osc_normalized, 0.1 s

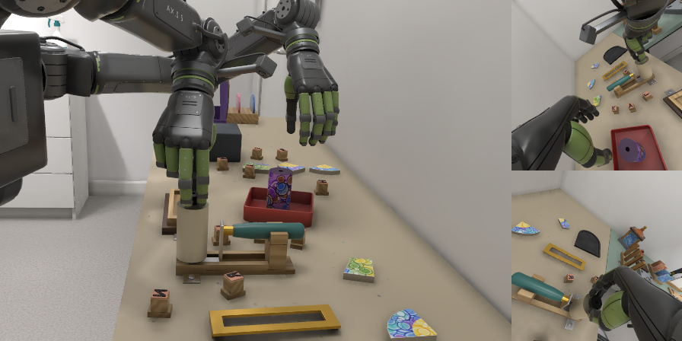R 427 -20 117, 0 0 -100, 17 -99 0, 21, tips 12 27 124, 24 60 125, 6 66 126, -10 43 56, -22 42 51. L 542 208 167, -1 0 -100, -44 90 0, 64, tips 15 -7 124, 21 -86 126, 4 -86 125, -13 -87 121, -28 -89 109. Base. Camera 615 -640 358, -16 94 -30, 98 19 6

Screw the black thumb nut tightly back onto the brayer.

[0.000, 0.000, 0.000, 0.000, 0.000, 0.000, 0.34, 0.005, -0.024, 0.000, 0.000, 0.035, 0.000, 0.000, 0.024, -0.003, 0.000, 0.000, 0.000, -0.001, 0.000, 0.006, 0.000, 0.000, 0.000, 0.000, 0.000, 0.000, -0.33, 0.000, 0.000, 0.000, 0.000, 0.000, 0.000, 0.000, 0.000, 0.000, 0.000, 0.000, 0.000, 0.000, 0.000, 0.000, 0.000, 0.000, 0.000]
